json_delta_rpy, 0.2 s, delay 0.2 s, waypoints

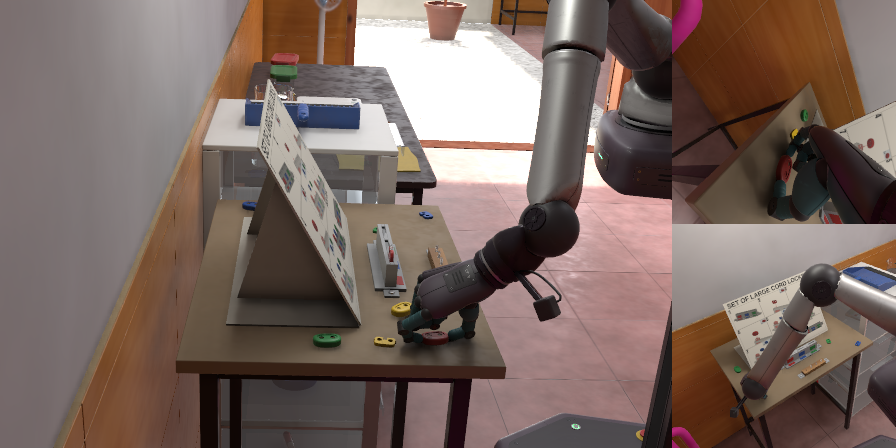R 394 456 778, 17 -37 -91, 91 40 1, 22, tips 17 21 106, 17 72 107, 7 43 74, -10 40 66, -21 39 60. Base. Camera 359 1542 1373, 15 -92 -37, -98 -18 4

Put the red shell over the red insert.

{"arm": {"position": {"x": -1.2, "y": -0.7, "z": -1.5}, "rotation": {"roll": 0.0, "pitch": 0.1, "yaw": 0.1}, "grip": 0.06, "thumb": {"thumb_x": 0.4, "thumb_y": 4.4, "thumb_z": -1.0}, "index": {"index_x": 1.0, "index_y": -4.0, "index_z": -1.0}, "middle": {"middle_x": 0.0, "middle_y": 0.0, "middle_z": -3.0}, "ring": {"ring_x": 0.0, "ring_y": 0.0, "ring_z": -3.0}, "little": {"little_x": 1.0, "little_y": 0.0, "little_z": -3.2}}, "base": {"forward": -0.1, "left": 0.1, "turn_left": 0.0}}
